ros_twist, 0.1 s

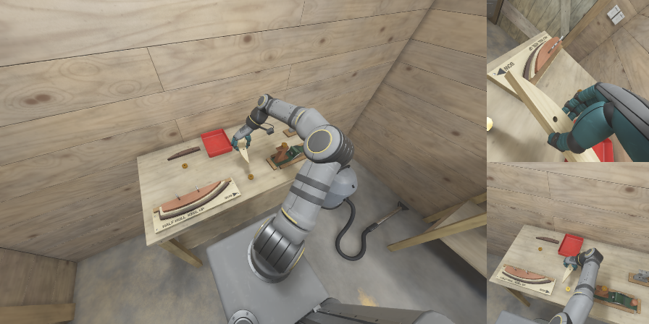R 472 -97 1029, 0 0 -100, 19 98 0, 28, tips 14 16 104, 18 57 105, 4 57 105. Base. Camera 8 124 1554, 57 -28 -77, -44 -90 0

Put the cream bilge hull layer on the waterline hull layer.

twist: {linear: {x: -0.060, y: 0.140, z: 0.008}, angular: {x: -0.01, y: -0.01, z: 0.99}}
gripper: {position: 0.013}
thumb: {thumb_x: 0.000, thumb_y: 0.000, thumb_z: 0.000}
index: {index_x: 0.000, index_y: 0.000, index_z: 0.000}
middle: {middle_x: 0.000, middle_y: 0.000, middle_z: 0.000}
cmd_vel: {linear: {x: 0.000, y: 0.000}, angular: {z: 0.00}}
